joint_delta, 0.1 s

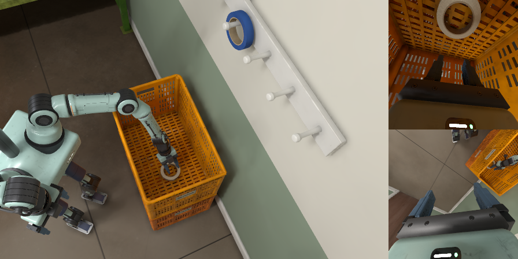R joints -55 2 -26 72 -21 110 21, 286 -174 1257, 0 0 -100, 0 100 0, 94. L joints 36 78 6 70 -117 -12 40, 460 302 527, 43 -27 -86, 60 80 5, 46. Torso joints 320. Camera 664 -239 2237, -9 42 -90, 94 35 6

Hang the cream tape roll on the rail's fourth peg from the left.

L557587545448524520438500
